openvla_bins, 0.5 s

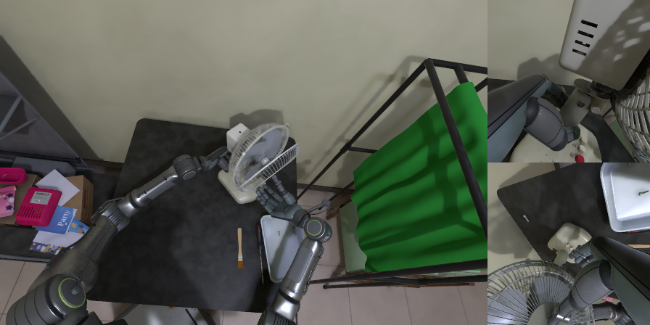R 97 82 982, -62 -77 16, -21 35 91, 114, tips 18 -13 147, 26 125 148, 5 125 149, -15 121 146, -33 115 126. L -12 14 1102, 78 44 44, -23 86 -45, 35, tips 19 -30 147, 28 -80 150, 8 -84 149, -12 -51 67, -26 -50 61. Camera 1097, 12 -45 -88

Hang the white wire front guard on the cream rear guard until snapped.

126 125 130 130 125 134 255 128 127 128 128 128 128 128 128 128 128 134 127 128 132 126 128 128 128 128 128 128 44 128 128 128 128 128 128 128 128 128 128 128 128 128 128 128
